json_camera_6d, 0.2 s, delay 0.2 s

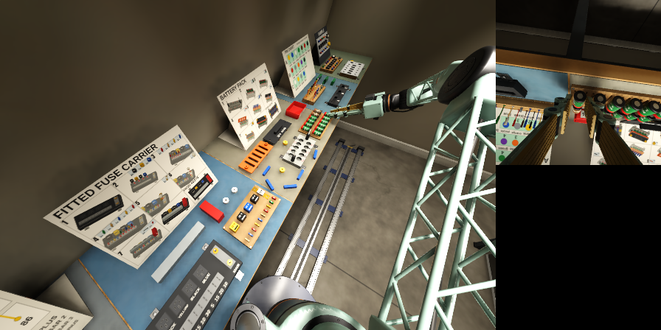R 527 -316 1013, -68 -2 74, -56 66 -50, 29. Base. Camera 1513, 0 -60 -80
{"arm": {"position": [0.527, -0.316, 1.013], "rotation": [0.473, 0.752, 0.460, -0.564, 0.659, -0.497], "gripper": 0.029}, "base": [0.000, 0.000, 0.000]}

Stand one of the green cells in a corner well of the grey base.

{"arm": {"position": [0.527, -0.314, 1.016], "rotation": [0.473, 0.752, 0.459, -0.565, 0.659, -0.497], "gripper": 0.017}, "base": [0.000, 0.000, 0.000]}
